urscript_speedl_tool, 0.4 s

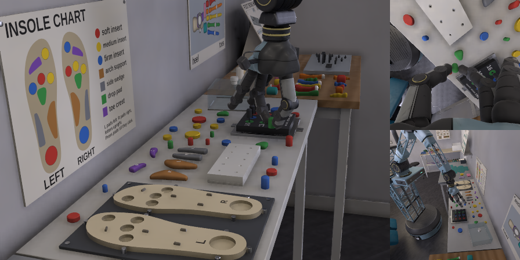R 165 333 1055, -2 100 4, -53 -4 85, 12, tips 0 -18 176, 30 113 166, 0 17 179, -30 114 166. Base. Camera 1210, -1 32 95, 100 3 0

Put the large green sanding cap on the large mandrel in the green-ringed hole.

speedl(in_tool([-0.063, 0.218, -0.036, 0.00, 0.00, 0.00]), a=5)
rq_move(255)
set_thumb([0.000, 0.000, 0.000])
set_index([0.000, 0.000, 0.000])
set_middle([0.000, 0.000, 0.000])
set_ring([0.000, 0.000, 0.000])
set_base([0.000, 0.000, 0.000])
